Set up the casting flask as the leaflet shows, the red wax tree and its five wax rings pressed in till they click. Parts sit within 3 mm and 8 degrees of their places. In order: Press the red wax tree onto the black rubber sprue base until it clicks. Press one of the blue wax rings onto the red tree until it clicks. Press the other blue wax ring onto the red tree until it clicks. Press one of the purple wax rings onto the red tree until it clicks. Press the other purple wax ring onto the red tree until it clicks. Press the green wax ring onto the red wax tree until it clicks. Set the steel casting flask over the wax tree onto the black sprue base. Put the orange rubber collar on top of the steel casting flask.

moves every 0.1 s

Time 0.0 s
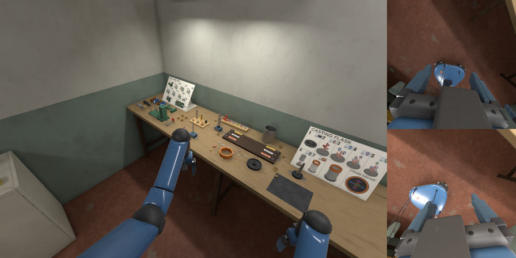C536 R605702313500600500600500499094e562662248 L489667381500600500600500499094e468632308

hold
B501501499
B502504496
L500500500 B504508491
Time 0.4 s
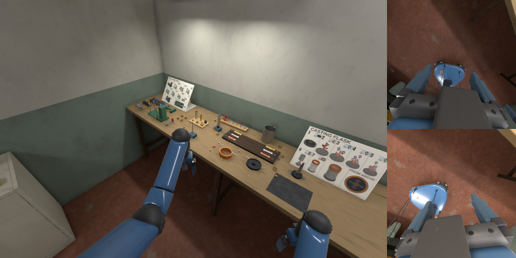C536 R604702313500600500600500499094e561662248 L489667381500600500600500499094e468632308

B507513486
B510517481
B512521477
B514524473
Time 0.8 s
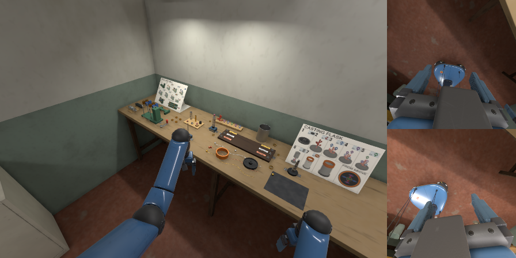C536 R604702313500600500600500499094e563662248 L489667381500600500600500499094e468632307

B517528469
B519531465
B521534461
B522537457
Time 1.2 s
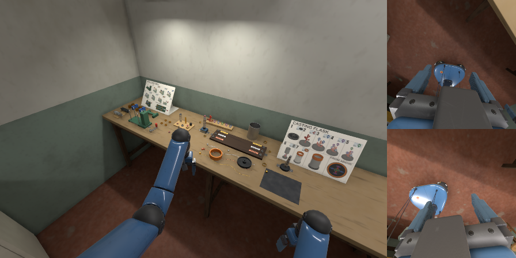C536 R604702313500600500600500499094e563662248 L489667381500600500600500499094e468632306

B525541453
B527544451
B529547447
B531549444
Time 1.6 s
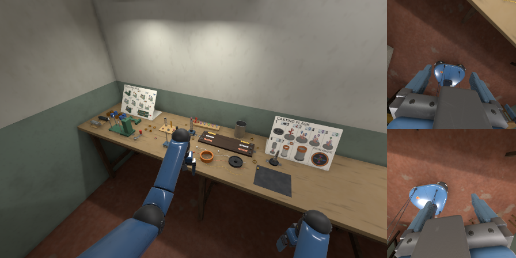C536 R605702313500600500600500499094e564662248 L489667381500600500600500499094e469632306

B532551441
B534554439
B535556436
B536557434
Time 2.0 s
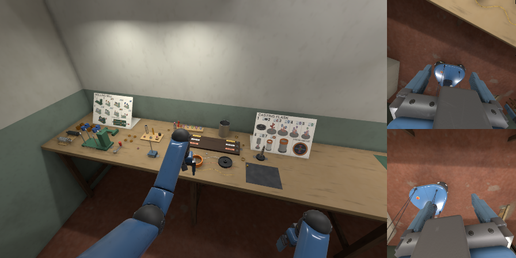C536 R605702313500600500600500499094e564662248 L489667381500600500600500499094e469632305

B537558432
B538560432
B539561431
B540561429
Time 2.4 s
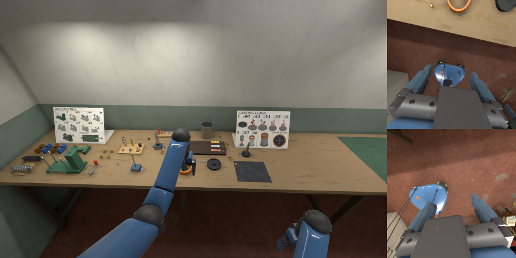C536 R605702313500600500600500499094e562662249 L489667381500600500600500499094e468632308

B540561428
B540563428
B540563428
B540562428
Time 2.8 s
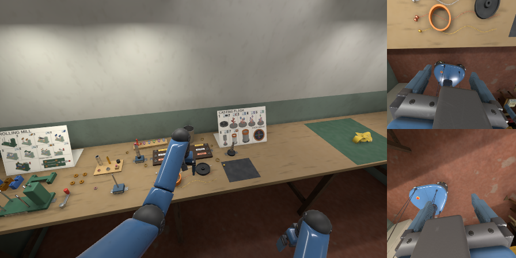C536 R605702313500600500600500499094e562662249 L489667381500600500600500499094e468632308

B540561429
B539561430
B539561430
B538559432
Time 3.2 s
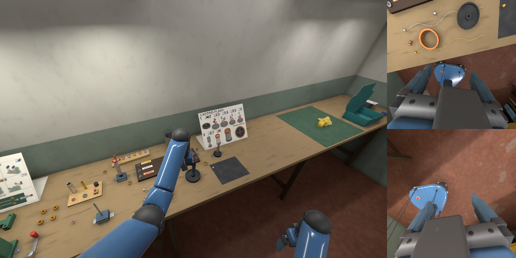C536 R605702313500600500600500499094e565662248 L489667381500600500600500499094e469632305

B537557434
B535556436
B534554437
B532552440
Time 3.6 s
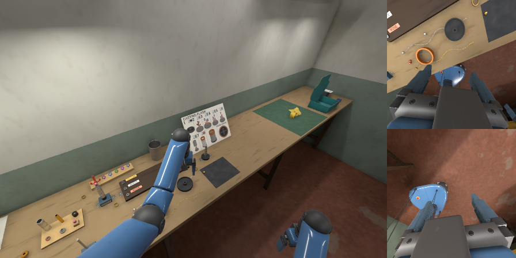C536 R605702313500600500600500499094e564662248 L489667381500600500600500499094e469632305

B531550443
B529548446
B528545449
B526542452
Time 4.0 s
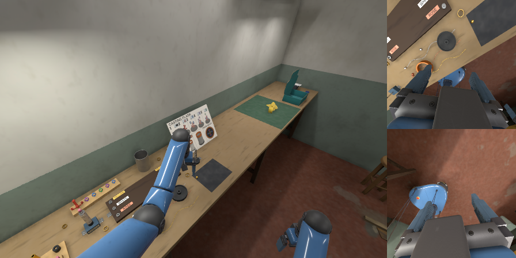C536 R605702313500600500600500499094e564662248 L489667381500600500600500499094e469632306

B524539456
B521535460
B519532463
B517529467
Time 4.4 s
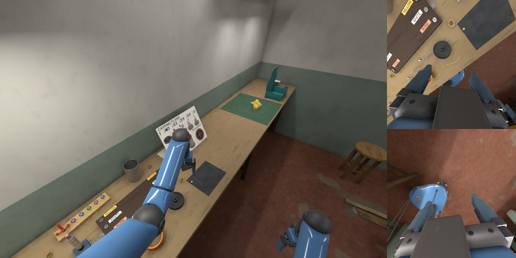C536 R605702313500600500600500499094e563661248 L489667381500600500600500499094e469632306

B515525472
B512521476
B510518480
B508514484
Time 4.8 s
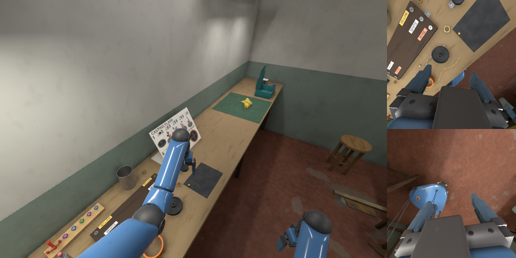C536 R605702313500600500600500499094e562661248 L489667381500600500600500499094e468632307

B506510489
B503506494
hold
hold
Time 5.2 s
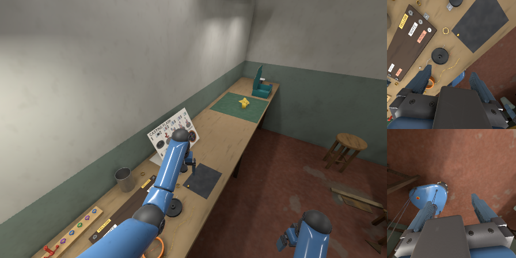C536 R605702313500600500600500499094e562661248 L489667381500600500600500499094e468632307

L491504499500501500460
L480509500500501500460
L467515500500502500460
L457520499500503500500
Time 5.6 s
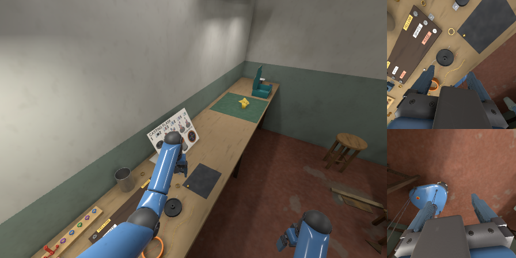C536 R604702313500600500600500499094e561662248 L481671381500600500600500497080e463634306

L452521495500503500460
L451520491500503500468
L452519487500503500500
L453518483500503500500
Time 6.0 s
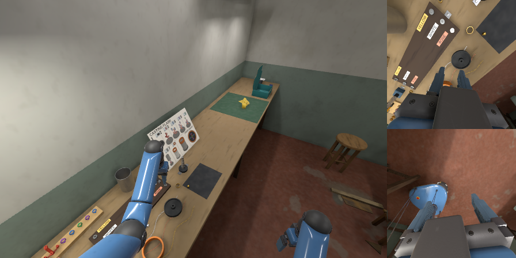C536 R605702313500600500600500499094e562662248 L460680377500600500600500493034e454641300

L453516480500504501500
L453515479500504501500
L453513477500504500500
L453512475500504500500
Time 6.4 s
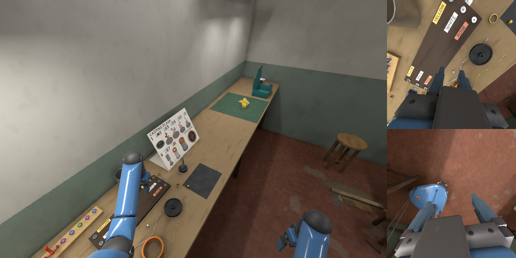C536 R605702313500600500600500499094e562662248 L436687366501600500599500486034e445648291

L454510474500504500500
L454508474500504501500
L453505475500505501500
L452504477500505500500
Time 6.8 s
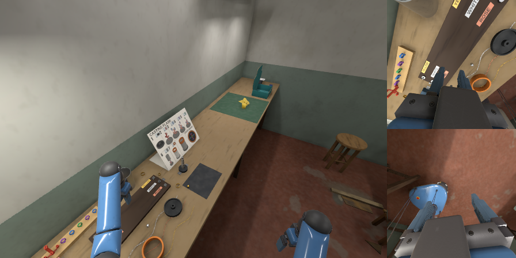C536 R605702313500600500600500499094e562662248 L416690355500600501598500479034e439652282

L451502478500505500500
L451501477499505501500
L452500476499505501500
L452499476500505500500
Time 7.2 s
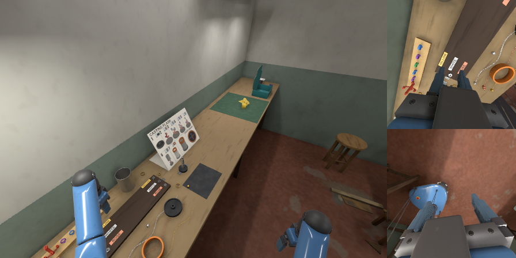C536 R605702313500600500600500499094e562662248 L397691346500600500596500472034e432653277

L452498475500504500500
L453498475500504501500
L454499473500504501500
L454500472500504501500
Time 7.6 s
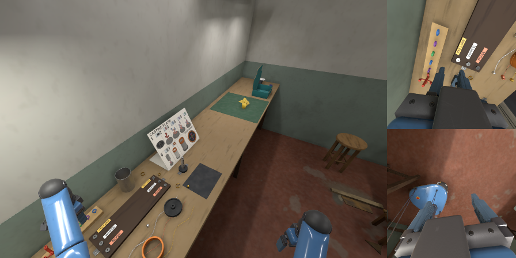C536 R605702313500600500600500499094e562662248 L376690335500600500594500466034e424652274

L455500472500504500500
L455501471500504500500
L455503470499504501500
L456505471499504501500
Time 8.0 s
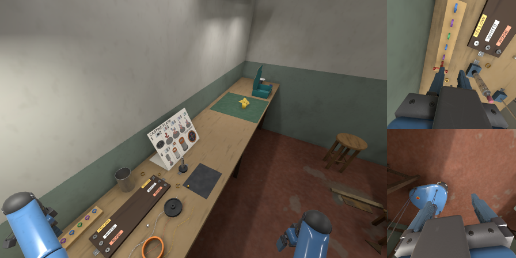C536 R605702313500600500600500499094e562662248 L354691320500600500591500459034e416650271

L462509475500505500500
L470513479500505500500
L482514487500504501500
L493513495
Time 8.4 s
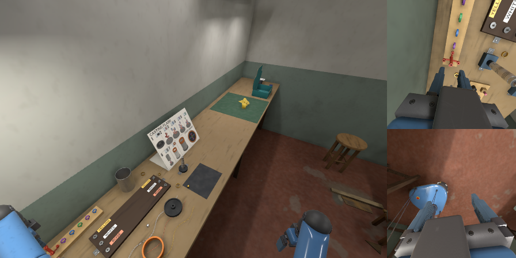C536 R605702313500600500600500499094e562662248 L343696313501600500589499454034e409648269

L499508499500501501500
hold
hold
hold
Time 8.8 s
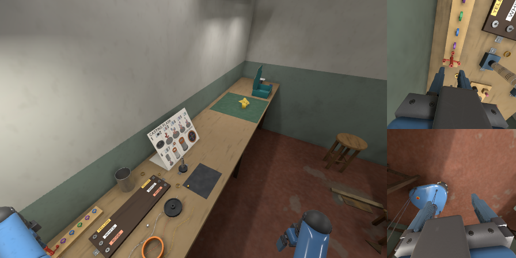C536 R604702313500600500600500499094e561662248 L343698312500600500588500453034e409648269

L500508501
L500516502
L501523501
L501526501500501500500
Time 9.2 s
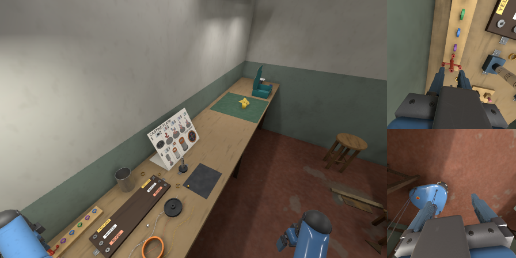C536 R605702313500600500600500499094e562662248 L343706313500600500588500453034e410648269

L501523500
L500516500
L500508499
hold
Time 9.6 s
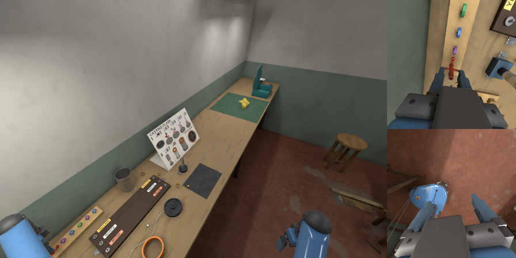C536 R605702313500600500600500499094e562662248 L343712313500600500588500452034e410648269

hold
L500499500500500500466
hold
hold
L500500500
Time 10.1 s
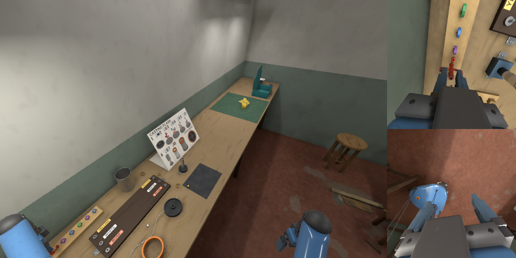C536 R605702313500600500600500499094e562662248 L343712313500600500588500452016e410648269

hold
hold
hold
hold
L500490500
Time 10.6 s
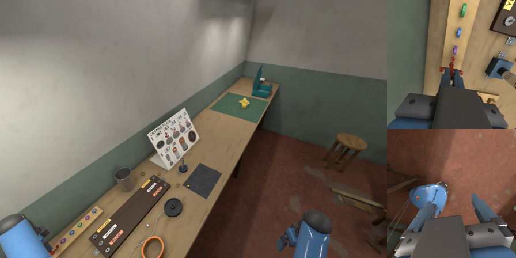C536 R605702313500600500600500499094e562662248 L343712313500600500588500452010e410648269

L501479500
L504475502
L510476504
L523478509
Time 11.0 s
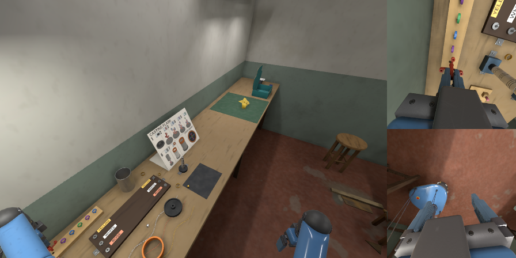C536 R605702313500600500600500499094e562662248 L346701314500600500588500452010e411649269

L536481515
L544486519
L548491521
L550495522
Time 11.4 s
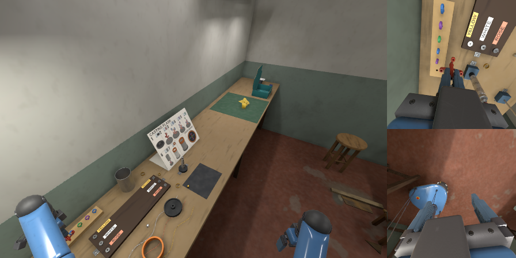C536 R605702313500600500600500499094e562662248 L363696322499600500588501452010e421653269

L550497522
L550498521
L550499521
L550499521
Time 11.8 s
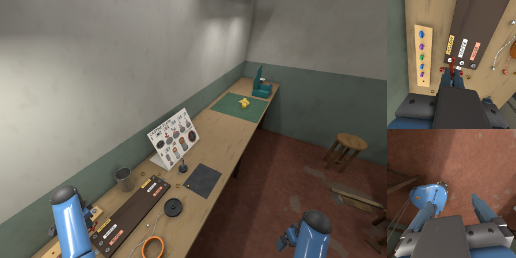C536 R605702313500600500600500499094e562662248 L388695333499600500588500452010e431656269

L550499521
L550500521
L550499521
L550498520
